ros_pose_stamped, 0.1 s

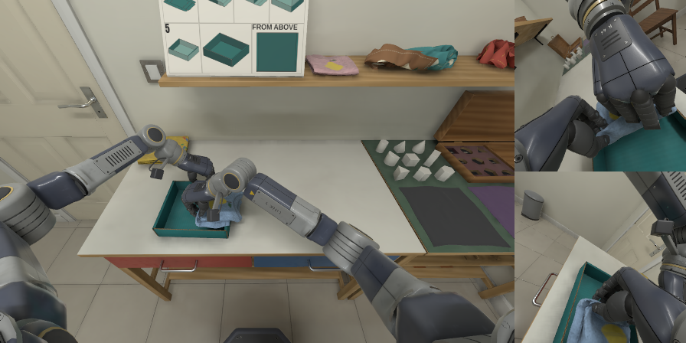R 460 186 907, 3 14 -99, 21 97 14, 0, tips 14 38 125, 21 53 126, 3 53 126, -12 47 122, -27 49 109. L 567 178 903, 0 -3 -100, -12 99 -3, 2, tips 15 -31 124, 24 -48 125, 3 -48 126, -13 -47 121, -27 -49 109. Base. Head 0 46. Camera 115 1 1446, 69 0 -72, 0 -100 0
right_pose: {position: {x: 0.4596, y: 0.1858, z: 0.9066}, orientation: {x: 0.107, y: 0.992, z: 0.072, w: 0.008}}
right_gripper: {position: 0.0003}
right_thumb: {thumb_x: 0.0145, thumb_y: 0.0377, thumb_z: 0.1253}
right_index: {index_x: 0.0214, index_y: 0.0528, index_z: 0.1264}
right_middle: {middle_x: 0.0030, middle_y: 0.0530, middle_z: 0.1262}
right_ring: {ring_x: -0.0124, ring_y: 0.0471, ring_z: 0.1220}
right_little: {little_x: -0.0274, little_y: 0.0489, little_z: 0.1093}
left_pose: {position: {x: 0.5670, y: 0.1783, z: 0.9025}, orientation: {x: -0.060, y: 0.998, z: -0.016, w: 0.001}}
left_gripper: {position: 0.0022}
left_thumb: {thumb_x: 0.0150, thumb_y: -0.0312, thumb_z: 0.1243}
left_index: {index_x: 0.0243, index_y: -0.0483, index_z: 0.1251}
left_middle: {middle_x: 0.0029, middle_y: -0.0485, middle_z: 0.1263}
left_ring: {ring_x: -0.0128, ring_y: -0.0474, ring_z: 0.1211}
left_little: {little_x: -0.0273, little_y: -0.0491, little_z: 0.1090}
base: {forward: 0.0000, left: 0.0000, turn_left: 0.000}
head: {pan: -0.001, tilt: 0.799}

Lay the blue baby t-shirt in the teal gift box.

right_pose: {position: {x: 0.4607, y: 0.2116, z: 0.8810}, orientation: {x: 0.089, y: 0.993, z: 0.081, w: 0.010}}
right_gripper: {position: 0.0000}
right_thumb: {thumb_x: 0.0177, thumb_y: 0.0634, thumb_z: 0.1147}
right_index: {index_x: 0.0197, index_y: 0.0377, index_z: 0.1203}
right_middle: {middle_x: 0.0041, middle_y: 0.0447, middle_z: 0.1220}
right_ring: {ring_x: -0.0129, ring_y: 0.0473, ring_z: 0.1212}
right_little: {little_x: -0.0273, little_y: 0.0496, little_z: 0.1092}
left_pose: {position: {x: 0.5680, y: 0.2026, z: 0.8788}, orientation: {x: -0.056, y: 0.998, z: -0.020, w: 0.000}}
left_gripper: {position: 0.0000}
left_thumb: {thumb_x: 0.0173, thumb_y: -0.0552, thumb_z: 0.1157}
left_index: {index_x: 0.0200, index_y: -0.0370, index_z: 0.1198}
left_middle: {middle_x: 0.0044, middle_y: -0.0410, middle_z: 0.1224}
left_ring: {ring_x: -0.0128, ring_y: -0.0474, ring_z: 0.1212}
left_little: {little_x: -0.0270, little_y: -0.0494, little_z: 0.1087}
base: {forward: 0.0000, left: -0.0001, turn_left: 0.000}
head: {pan: -0.001, tilt: 0.797}
